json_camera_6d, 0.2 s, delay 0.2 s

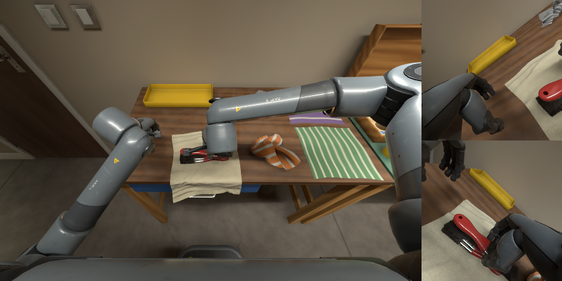R -6 36 606, 0 61 79, -15 -78 60, 30, tips 17 21 124, 25 68 125, 6 67 124, -14 63 121. L -212 2 598, 1 61 79, 6 79 -61, 55, tips 17 -11 124, 27 -82 125, 6 -82 125, -16 -83 121. Base. Head 0 52. Camera 1415, 0 -62 -79
{"right": {"position": [-0.006, 0.036, 0.606], "rotation": [-0.989, 0.116, -0.090, -0.147, -0.784, 0.603], "gripper": 0.030, "thumb": [0.017, 0.021, 0.124], "index": [0.025, 0.068, 0.125], "middle": [0.006, 0.067, 0.124], "ring": [-0.014, 0.063, 0.121]}, "left": {"position": [-0.212, 0.002, 0.598], "rotation": [0.998, -0.050, 0.031, 0.059, 0.788, -0.613], "gripper": 0.055, "thumb": [0.017, -0.011, 0.124], "index": [0.027, -0.082, 0.125], "middle": [0.006, -0.082, 0.125], "ring": [-0.016, -0.083, 0.121]}, "base": [0.000, 0.000, 0.000], "head": [0.002, 0.907]}

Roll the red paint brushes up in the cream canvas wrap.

{"right": {"position": [-0.014, 0.040, 0.615], "rotation": [-0.977, 0.169, -0.130, -0.214, -0.773, 0.597], "gripper": 0.016, "thumb": [0.018, 0.032, 0.122], "index": [0.025, 0.062, 0.123], "middle": [0.006, 0.065, 0.123], "ring": [-0.014, 0.061, 0.120]}, "left": {"position": [-0.212, 0.002, 0.598], "rotation": [0.998, -0.050, 0.031, 0.059, 0.788, -0.613], "gripper": 0.055, "thumb": [0.016, -0.011, 0.124], "index": [0.027, -0.083, 0.125], "middle": [0.006, -0.082, 0.125], "ring": [-0.016, -0.083, 0.121]}, "base": [0.000, 0.000, 0.000], "head": [0.004, 0.906]}
